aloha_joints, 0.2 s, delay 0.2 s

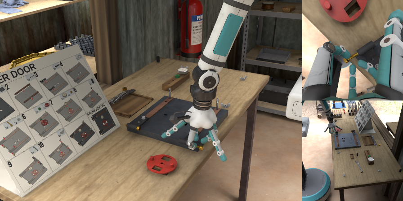R joints -33 35 125 -9 16 132, 428 223 43, 8 0 -100, -1 -100 0, 28, tips 0 -22 133, 110 -36 132, 13 18 133, -13 18 133, -108 -35 133. Torso joints 788. Base. Camera 24 1144 704, 48 -76 -44, -85 -52 -3
[-0.570, 0.613, 2.177, -0.159, 0.284, 2.299, 0.18, 0.000, -0.022, 0.133, 0.110, -0.036, 0.132, 0.013, 0.018, 0.133, -0.013, 0.018, 0.133, -0.108, -0.035, 0.133, 0.788, 0.000, 0.000, 0.000]

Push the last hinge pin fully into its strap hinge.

[-0.648, 0.587, 2.262, -0.219, 0.231, 2.438, 0.18, 0.000, -0.022, 0.133, 0.113, -0.037, 0.128, 0.012, 0.017, 0.133, -0.012, 0.017, 0.133, -0.112, -0.036, 0.130, 0.788, 0.000, 0.000, 0.000]
